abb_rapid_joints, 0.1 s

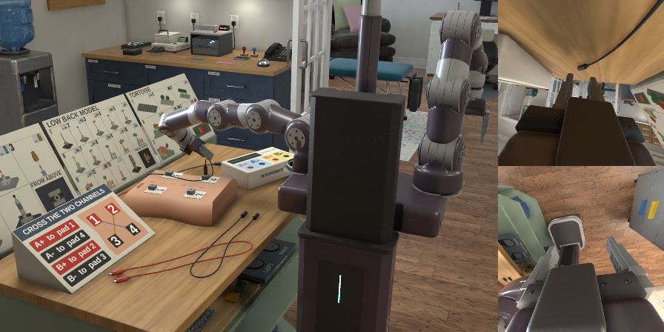R joints 8 0 4 121 0 55 -8, 345 -227 1054, 0 0 -100, 0 -100 0, 94. L joints 75 81 5 28 -133 -81 -116, 357 680 860, 67 -32 -67, 43 90 1, 30. Torso joints 665. Base. Camera -1510 -311 1600, 86 37 -35, 40 -92 0
T_ROB_R: MoveAbsJ [8.1,0.1,3.7,121.1,0.1,55.2,-8.1], vmax, fine, tool0;
T_ROB_R: g_MoveTo 94.0;
T_ROB_L: MoveAbsJ [75.3,80.9,5.2,27.8,-132.6,-81.4,-115.5], vmax, fine, tool0;
T_ROB_L: g_MoveTo 30.2;
Set_torso [665.5];
Set_base [0.0,0.0,0.0];

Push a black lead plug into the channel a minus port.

T_ROB_L: MoveAbsJ [74.9,80.1,6.1,28.6,-132.2,-80.2,-115.6], vmax, fine, tool0;
Set_base [0.1,0.1,0.0];
